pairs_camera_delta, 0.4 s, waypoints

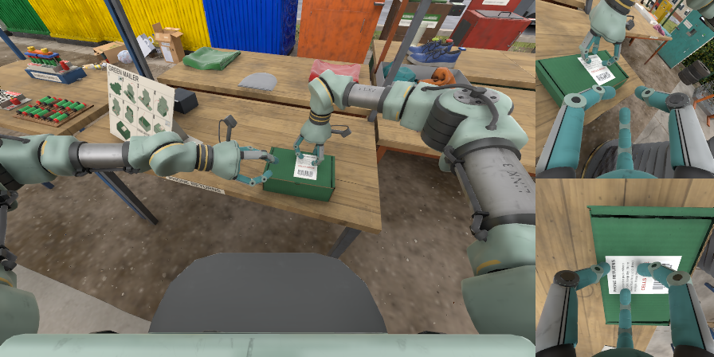R 151 -78 685, 0 63 78, -66 58 -47, 45, tips 0 -32 148, 25 14 147, -25 16 147. L 2 -38 512, 88 5 46, 46 -26 -85, 33, tips 0 25 147, 21 -12 147, -21 -12 147. Base. Head 0 50. Camera 1377, 0 -64 -77

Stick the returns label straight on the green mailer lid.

R: position x=-6 y=-1 z=-13 rotation rx=+5.3 ry=-7.5 rz=-13.6 grip=-3 thumb thumb_x=+0 thumb_y=+3 thumb_z=-1 index index_x=+0 index_y=+0 index_z=+0 middle middle_x=+0 middle_y=-1 middle_z=+0 | L: position x=+0 y=+1 z=-1 rotation rx=+0.1 ry=+0.0 rz=+0.0 grip=+41 thumb thumb_x=+0 thumb_y=+20 thumb_z=+0 index index_x=+18 index_y=-10 index_z=+0 middle middle_x=-18 middle_y=-11 middle_z=+0 | base forward=+0 left=+0 turn_left=+0.0
